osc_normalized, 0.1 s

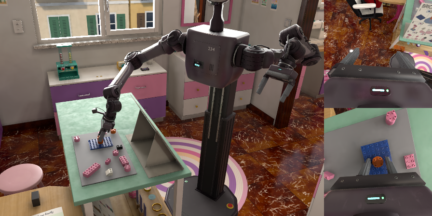R 534 -386 50, 32 -27 -91, -64 -77 1, 43. L 258 416 467, 55 -11 -82, -34 -94 -10, 110. Base. Camera 1404 782 961, -69 -57 -45, -64 76 2

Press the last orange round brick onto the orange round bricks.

[0.000, 0.000, 0.000, 0.000, 0.000, 0.000, 0.21, 0.000, 0.000, 0.000, 0.000, 0.000, 0.000, -1.00, 0.000, 0.000, 0.000]
